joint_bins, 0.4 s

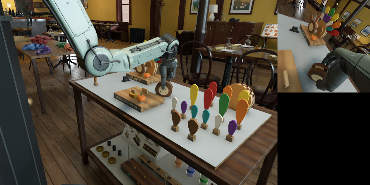R joints -37 18 84 23 -73 -39, 492 425 82, 0 0 -100, 25 97 0, 54, tips 20 20 149, 31 93 150, 8 93 150, -13 49 80. Torso joints 659. Base. Camera 370 -538 420, -2 93 -38, 100 2 1

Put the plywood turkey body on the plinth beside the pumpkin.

128 128 128 128 128 128 87 128 133 128 128 122 128 128 122 128 128 128 128 128 128 128 128
